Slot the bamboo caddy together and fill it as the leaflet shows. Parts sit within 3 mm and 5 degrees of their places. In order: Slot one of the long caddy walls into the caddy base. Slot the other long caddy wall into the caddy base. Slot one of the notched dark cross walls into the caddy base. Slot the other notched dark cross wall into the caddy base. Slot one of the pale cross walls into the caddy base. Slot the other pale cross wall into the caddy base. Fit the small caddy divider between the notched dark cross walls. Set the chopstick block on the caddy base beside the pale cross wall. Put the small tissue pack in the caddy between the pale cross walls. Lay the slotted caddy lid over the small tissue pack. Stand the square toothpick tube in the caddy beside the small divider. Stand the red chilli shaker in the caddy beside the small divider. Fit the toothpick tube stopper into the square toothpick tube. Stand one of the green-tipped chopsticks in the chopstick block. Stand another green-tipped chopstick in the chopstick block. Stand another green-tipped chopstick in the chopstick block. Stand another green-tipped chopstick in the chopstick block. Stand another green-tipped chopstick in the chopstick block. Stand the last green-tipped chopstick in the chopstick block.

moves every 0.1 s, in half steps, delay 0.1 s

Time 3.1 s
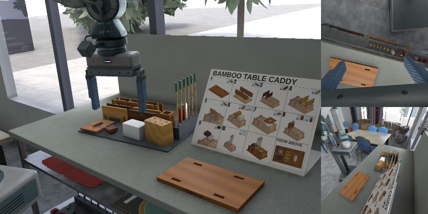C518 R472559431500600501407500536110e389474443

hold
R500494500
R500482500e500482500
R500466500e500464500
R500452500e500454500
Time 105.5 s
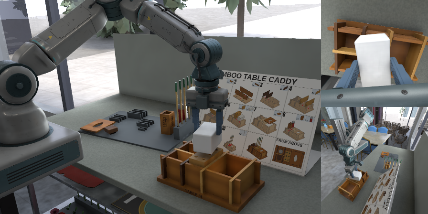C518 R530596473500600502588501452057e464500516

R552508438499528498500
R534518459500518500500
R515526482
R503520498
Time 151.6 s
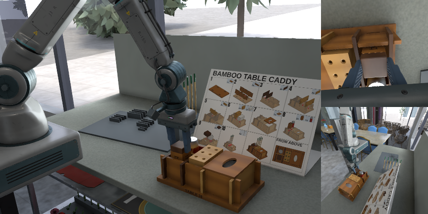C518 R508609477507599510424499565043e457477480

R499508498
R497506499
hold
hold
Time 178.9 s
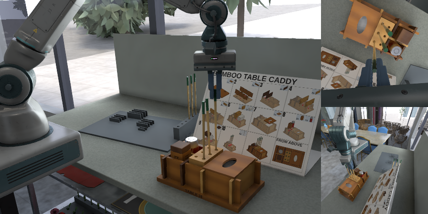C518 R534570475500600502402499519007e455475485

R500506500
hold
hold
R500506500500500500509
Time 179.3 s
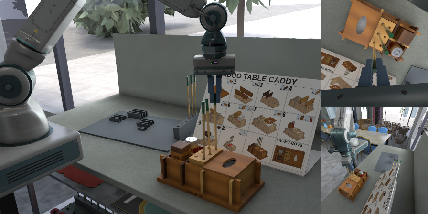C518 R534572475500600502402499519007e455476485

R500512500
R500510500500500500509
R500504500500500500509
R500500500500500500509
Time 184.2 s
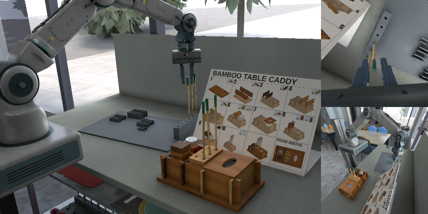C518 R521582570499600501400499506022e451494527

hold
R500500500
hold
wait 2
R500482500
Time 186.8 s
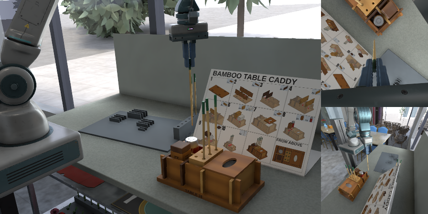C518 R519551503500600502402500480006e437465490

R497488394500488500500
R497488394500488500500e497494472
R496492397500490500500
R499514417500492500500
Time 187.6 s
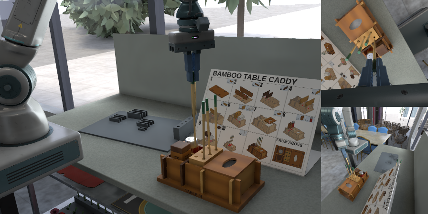C518 R518554466500600502405500467006e438464479

hold
hold
hold
hold
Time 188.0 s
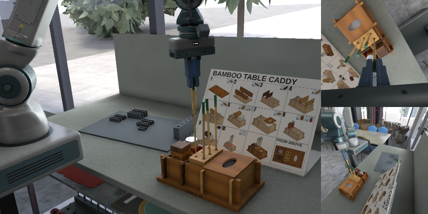C518 R518557466500600502405500467006e439464479

R500508500498498501507
R499518498
R500524500
R502526499
R502536499
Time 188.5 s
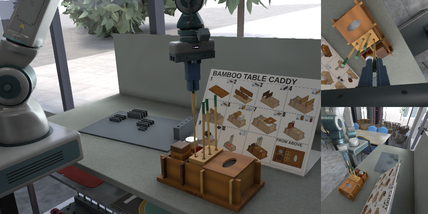C518 R518560466499600501406500467007e440465479

R500548500
R500548500
R500538500499500498500
R500520500
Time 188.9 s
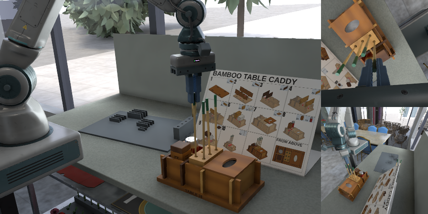C518 R519569466499600501406499467007e444467480

R498506501
hold
hold
R500506500500500500509
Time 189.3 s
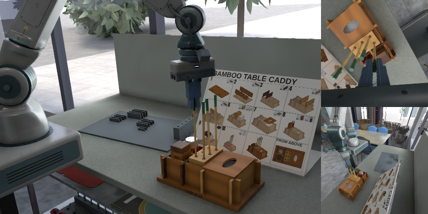C518 R519572466500600501406500467007e445468480

R500510500
R500508500500500500509
R500504500500500500509
hold
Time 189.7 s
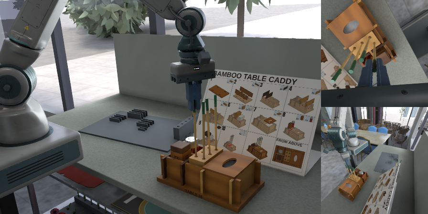C518 R519574466500600501406500467007e445468480

R500500500500500500512
hold
hold
hold
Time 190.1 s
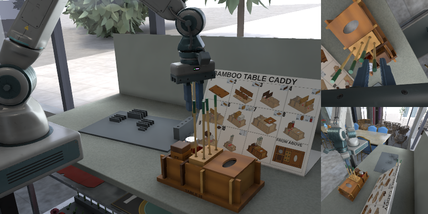C518 R519574466500600501406500467019e445468480

R500480500
R500460500
R501444502
R501440509
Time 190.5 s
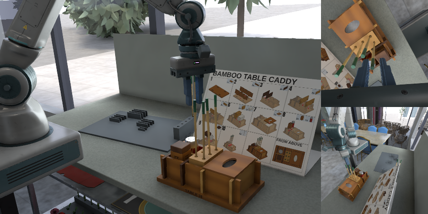C518 R519568466500600501406500467019e444467480

R503456540501504502500
R503476575500508500500
R506496599500510500500
R506504606500510500500
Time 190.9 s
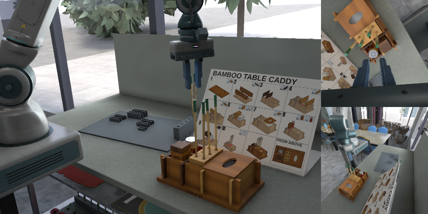C518 R519560477500600501405500470019e440465482

R507508605500512500500
R507510605500512500503e508514549
R507508608500510500500
R507508608500510500500
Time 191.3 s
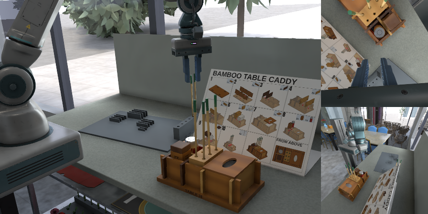C518 R521562499499600501402500478022e441467491

R506508606500512500500
R506508606500512500500
R506508606500510500500
R507508605500510500500
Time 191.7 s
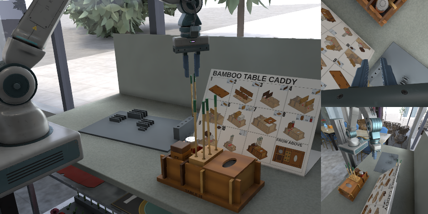C518 R522563522499600500401499486022e443471501

R507508605501510502500
R507508608501512502500
R507508608500512500500
R506508606500510500500
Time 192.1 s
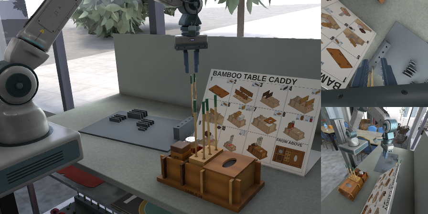C518 R523565545498600500400498495022e446478512

R506508606500510500500
R507510605500510500500
R507512596500510500500
R505514581500510500500
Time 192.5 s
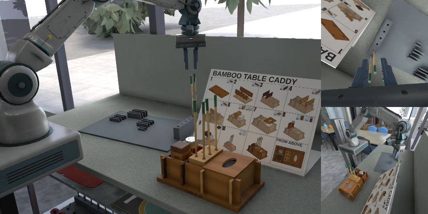C518 R525567568498600500400498502022e451490523

R504522549
R502528520
R500520504
hold
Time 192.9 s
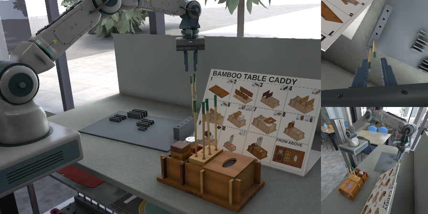C518 R525572576497600499400497506022e454500529

hold
hold
R501512497501500497500
R498526497502500496500
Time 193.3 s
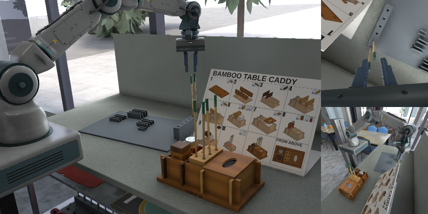C518 R525572577498600500400498506022e454500529

R498534497e492498507
R499534498e496508509
R500532500
R500526500
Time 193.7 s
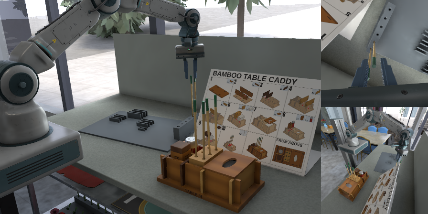C518 R525580576499600501400499506022e453500530

R500516500
hold
hold
R500498500500500500478
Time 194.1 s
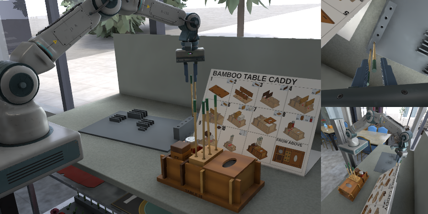C518 R525582576499600501400499506022e453501531

hold
hold
hold
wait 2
R499482498
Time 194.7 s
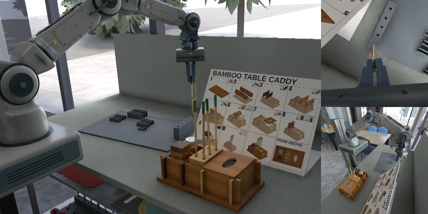C518 R525582576499600501400499506006e453501531

R499462498
R502448499
R502446499
R497444495500502500500
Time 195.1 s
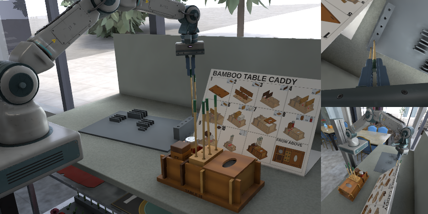C518 R525574576499600501400499506006e453499530

R490442487500506500500
R478446467500518500500
R465452446500530500500
R458456434500538500500
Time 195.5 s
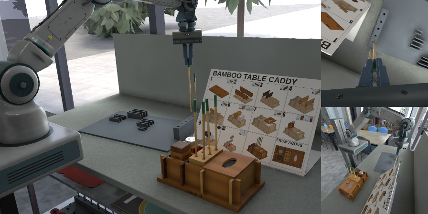C518 R522563571499600501401499515006e449492527

R454456432500538500500
R456460431500538500500
R458460430500538500500
R464464426501538502500
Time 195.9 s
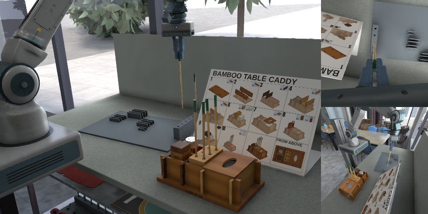C518 R513554557500600501409500542006e437476518

R472470423499538503500
R484480423498538501500
R495488421498538501500
R505494415500540500500e488484477
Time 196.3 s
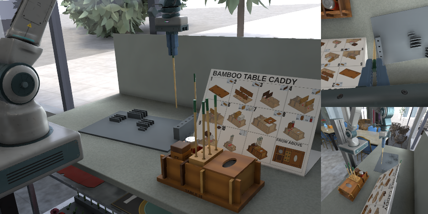C518 R507548541500600501425499566006e429467509

R515500412500538500500
R519504411500538500500
R523508411500538500500
R525508410500538500500
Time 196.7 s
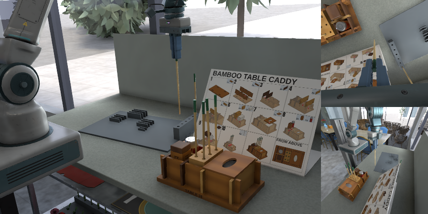C518 R511548522500600502447499584006e428465504

R523508411498538501500
R523506411498538501500
R523506411500538500500
R523506411500538500500
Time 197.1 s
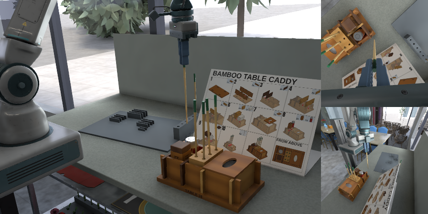C518 R516550503500600501472499596006e431465501

R523508411500538500500
R523508411500538500500
R522508412500538500500
R520508420499536498500
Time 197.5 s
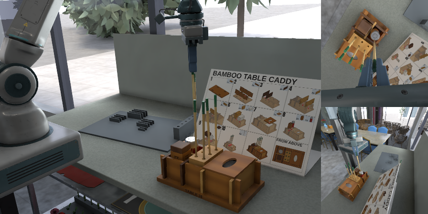C518 R521552484500600502500498600006e437467497

R517512436499530498500e528516497
R511522461500518500500
R505528481
R501520495
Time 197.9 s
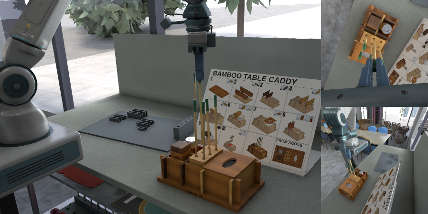C518 R524555472500600502518498598006e443470496

hold
hold
R500500500
R500502500500500500507
R500510500
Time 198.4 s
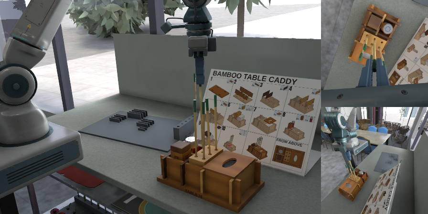C518 R524557472500600501518498598006e444470496

R499518503498500501500
R501522502
R500526500
R499536498
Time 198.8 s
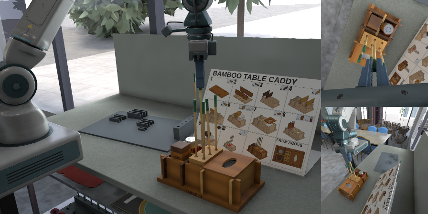C518 R524560472500600501518499598007e445471497

R500548500
R499548503
R498538501
R499520498
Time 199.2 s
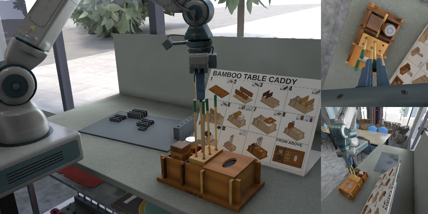C518 R524570472499600501518499598007e448474497

hold
hold
hold
R501506502500500500509
R501512502
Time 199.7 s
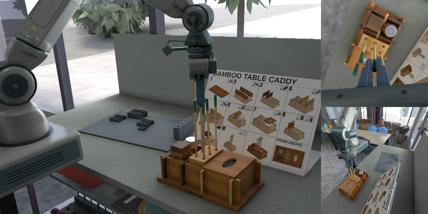C518 R524572472500600501518499598007e449475497

hold
R500502500500500500509
R498500501500500500509
R500500500500500500512
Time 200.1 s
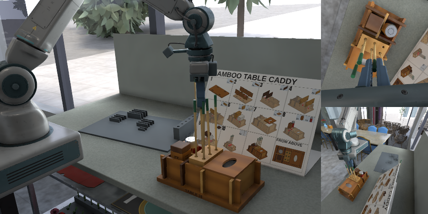C518 R524574472500600501518499598007e450475498

hold
hold
hold
hold
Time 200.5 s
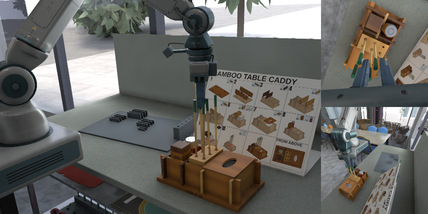C518 R524574472500600501518499598019e450475498

R500480500
R498458501
R499442503
R499440510500502500500
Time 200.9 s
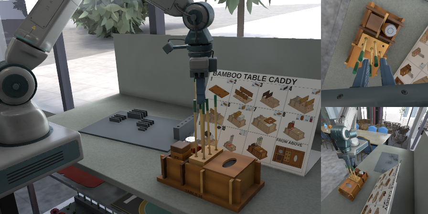C518 R524570472500600501518499598019e448474497

R503456536502512503500
R504478565503526505500
R505496586503534505500
R504504596504536507500e501520548
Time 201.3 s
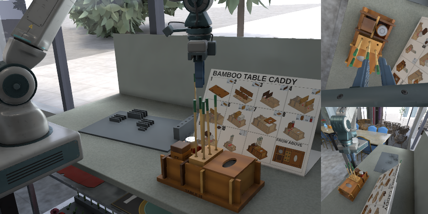C518 R524560480498600502527498596019e445472499

R502506597502536508500
R505508597502536508500
R505508597504536507500
R504506596506538506500
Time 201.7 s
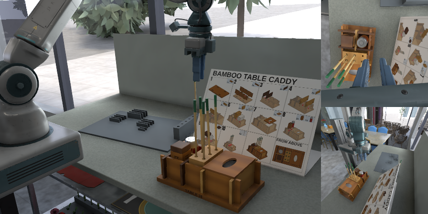C518 R525561500493600505552499586019e446477509

R504506596504538507500
R505506597504536507500
R506508599505536504500
R506506599507536503500
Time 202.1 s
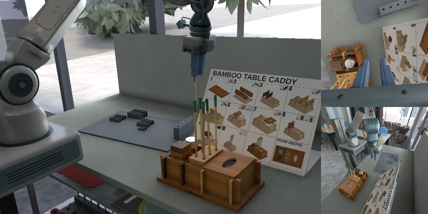C518 R526563521490599510573500568019e447482517

R505506597507536503500
R505506597508538502503
R506506599508538502500
R506506599508536502500
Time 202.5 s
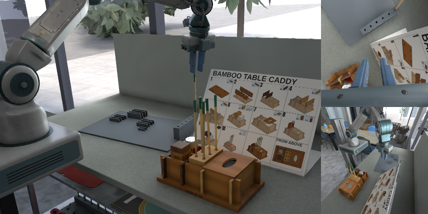C518 R527564542491598517589500546022e447487524

R508508598508536502500
R508508598508536502500e499532533
R507506596508538502500e497534534
R507506596508536502500e500534531
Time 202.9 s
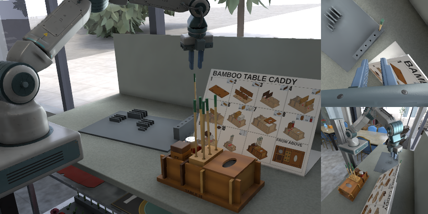C518 R529566563494597524598501521022e447494530

R507508585508534502500e501532525
R506512569508528502500
R503520543505516501500
R502526520502506499500
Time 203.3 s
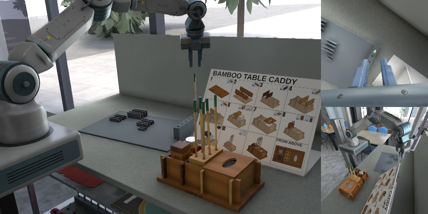C518 R530568581499595530600502496022e448501536

R501520506
hold
hold
hold
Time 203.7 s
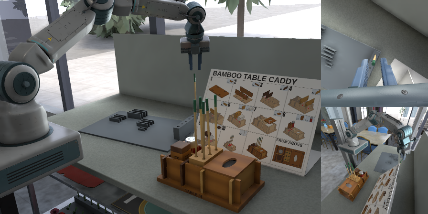C518 R530571584500595530600502494022e448503537

R496512498502500499500
R492526498
R492534498502498499500
R497534499
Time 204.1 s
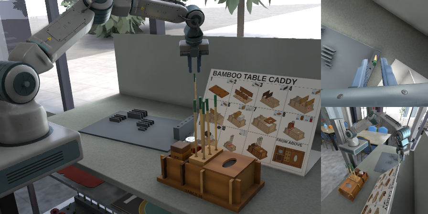C518 R529575584500595531600502494022e447502538

R500532500
R502528499
R500518500
hold
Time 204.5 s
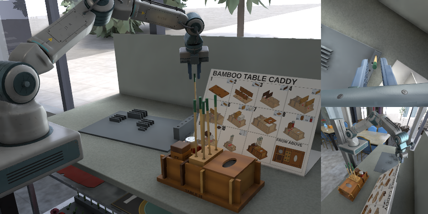C518 R529581583500595532600501495022e447504539

hold
R500498500500500500478
hold
hold
